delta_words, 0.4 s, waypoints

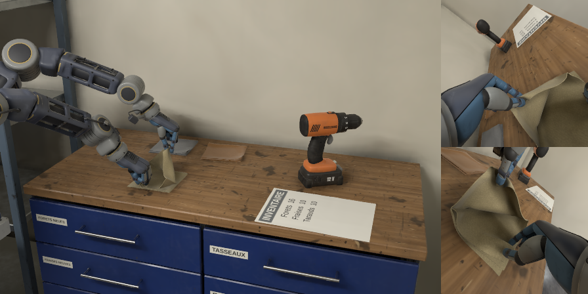R -238 678 1390, 5 96 27, 97 2 -23, 2, tips 13 28 103, 13 50 104, 5 36 61, -9 34 55. L -161 603 1469, 0 100 0, -100 0 -3, 0, tips 13 -35 105, 16 -46 106, 5 -38 53, -8 -36 47. Camera 1726, 0 38 93, 100 0 0

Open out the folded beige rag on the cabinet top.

R right 0 open 5t500497501i499503501m500500501r500500501 L right 0t500485494i500516494m500500500r500500501
